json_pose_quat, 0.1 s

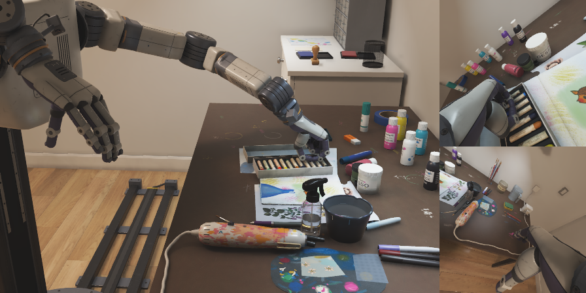R 409 -321 291, 0 0 -100, 100 0 0, 96, tips 15 -12 123, 21 106 124, 4 106 125, -13 107 122, -28 104 102. L 675 341 20, 1 0 -100, -90 -44 -1, 0, tips 18 -40 106, 20 -51 107, 7 -43 70, -10 -40 63, -21 -39 56. Base. Camera 855 -949 588, -30 88 -38, 95 33 0
{"right": {"position": [0.409, -0.321, 0.291], "rotation": [0.000, 0.707, 0.707, 0.001], "gripper": 0.096, "thumb": [0.015, -0.012, 0.123], "index": [0.021, 0.106, 0.124], "middle": [0.004, 0.106, 0.125], "ring": [-0.013, 0.107, 0.122], "little": [-0.028, 0.104, 0.102]}, "left": {"position": [0.675, 0.341, 0.020], "rotation": [0.002, -0.848, 0.530, -0.002], "gripper": 0.000, "thumb": [0.018, -0.040, 0.106], "index": [0.020, -0.051, 0.107], "middle": [0.007, -0.043, 0.070], "ring": [-0.010, -0.040, 0.063], "little": [-0.021, -0.039, 0.056]}, "base": [0.000, 0.000, 0.000]}

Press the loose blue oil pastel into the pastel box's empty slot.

{"right": {"position": [0.410, -0.321, 0.291]}, "left": {"position": [0.675, 0.341, 0.015], "rotation": [0.001, -0.848, 0.531, 0.000], "thumb": [0.019, -0.052, 0.099], "index": [0.022, -0.039, 0.100], "middle": [0.007, -0.044, 0.068], "ring": [-0.010, -0.040, 0.062], "little": [-0.021, -0.039, 0.055]}}
